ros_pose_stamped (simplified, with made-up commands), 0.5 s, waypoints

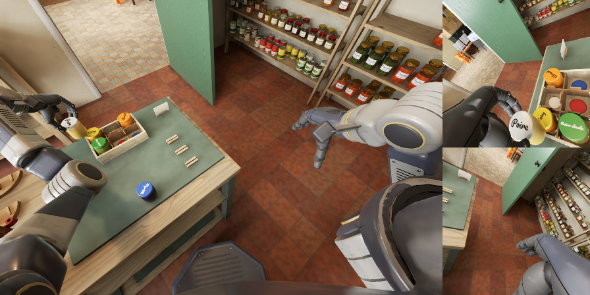R 329 -273 1049, 0 0 -100, 100 0 0, 96, tips 15 -12 123, 21 106 124, 4 106 125, -13 107 122, -28 104 102. L 623 425 952, 0 0 -100, -96 26 0, 45, tips 15 -16 124, 24 -76 125, 6 -76 125, -10 -41 57, -22 -41 52. Base. Camera 104 -13 1429, 55 -10 -83, -18 -98 0
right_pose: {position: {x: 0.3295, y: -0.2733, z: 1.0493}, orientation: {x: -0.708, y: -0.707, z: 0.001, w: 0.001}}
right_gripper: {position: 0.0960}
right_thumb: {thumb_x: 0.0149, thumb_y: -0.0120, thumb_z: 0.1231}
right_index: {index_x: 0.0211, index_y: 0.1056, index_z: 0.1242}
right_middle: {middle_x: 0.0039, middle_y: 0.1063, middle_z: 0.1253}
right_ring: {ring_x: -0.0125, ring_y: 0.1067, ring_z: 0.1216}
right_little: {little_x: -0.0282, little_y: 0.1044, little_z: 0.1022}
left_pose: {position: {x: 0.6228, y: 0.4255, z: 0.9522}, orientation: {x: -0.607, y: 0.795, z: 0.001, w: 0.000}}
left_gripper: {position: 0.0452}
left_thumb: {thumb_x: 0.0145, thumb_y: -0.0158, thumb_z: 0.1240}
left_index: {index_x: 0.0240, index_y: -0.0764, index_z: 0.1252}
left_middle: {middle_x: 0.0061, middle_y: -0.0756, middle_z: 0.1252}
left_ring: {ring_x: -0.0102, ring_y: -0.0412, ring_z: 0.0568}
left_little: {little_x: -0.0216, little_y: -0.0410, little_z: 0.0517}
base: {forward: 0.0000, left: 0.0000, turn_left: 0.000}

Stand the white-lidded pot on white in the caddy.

right_pose: {position: {x: 0.3292, y: -0.2736, z: 1.0492}, orientation: {x: -0.708, y: -0.707, z: 0.000, w: 0.001}}
left_pose: {position: {x: 0.6653, y: 0.3424, z: 0.9492}, orientation: {x: -0.607, y: 0.795, z: 0.000, w: 0.000}}
left_gripper: {position: 0.0303}
left_thumb: {thumb_x: 0.0152, thumb_y: -0.0287, thumb_z: 0.1221}
left_index: {index_x: 0.0235, index_y: -0.0689, index_z: 0.1242}
left_middle: {middle_x: 0.0066, middle_y: -0.0689, middle_z: 0.1232}
left_ring: {ring_x: -0.0102, ring_y: -0.0432, ring_z: 0.0558}
left_little: {little_x: -0.0216, little_y: -0.0420, little_z: 0.0507}
